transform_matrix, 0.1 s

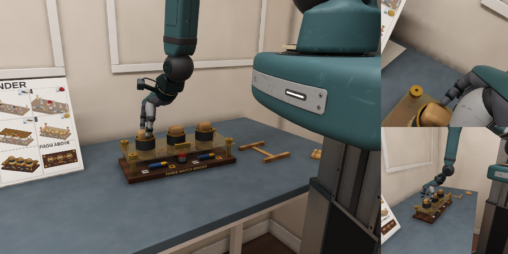R 344 -390 122, 25 6 -97, 25 -97 0, 24, tips 14 20 124, 15 74 125, 6 43 71. Base. Camera 325 404 385, -14 -94 -31, -99 15 1
matrix: 0.937 0.247 0.246 0.344 0.240 -0.969 0.061 -0.390 0.253 0.002 -0.967 0.122; gripper: 0.024; thumb: 0.014 0.020 0.124; index: 0.015 0.074 0.125; middle: 0.006 0.043 0.071
base: 0.000 0.000 0.000

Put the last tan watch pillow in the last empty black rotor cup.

matrix: 0.938 0.247 0.245 0.344 0.239 -0.969 0.060 -0.390 0.252 0.002 -0.968 0.124; thumb: 0.015 0.020 0.124; middle: 0.006 0.044 0.074
base: 0.000 0.000 -0.001
